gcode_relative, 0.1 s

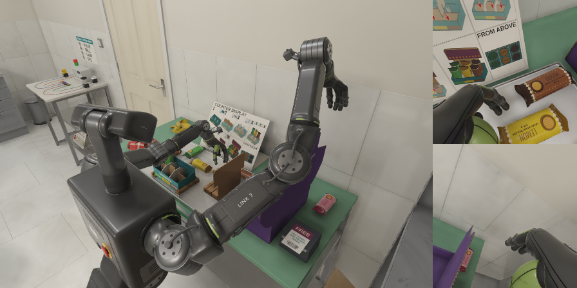R 601 -260 1381, 0 0 -100, 98 -19 0, 96, tips 15 -12 123, 21 106 124, 4 106 125, -13 107 122, -28 104 102. L 653 234 907, -32 -40 -86, -94 0 35, 61, tips 15 -9 124, 24 -85 125, 6 -85 125, -10 -40 66, -21 -39 59. Base. Camera -154 -540 1732, 60 60 -54, 69 -72 -2

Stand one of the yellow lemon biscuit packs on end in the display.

T2 G91 G1 X-1.2 Y0.0 Z-4.7 A-0.1 B-0.3 C0.2 S65.0
T2 M100 (thumb) 0.0 1.1 0.0
T2 M100 (index) 0.0 -1.6 0.0
T2 M100 (middle) -0.5 -2.1 0.0
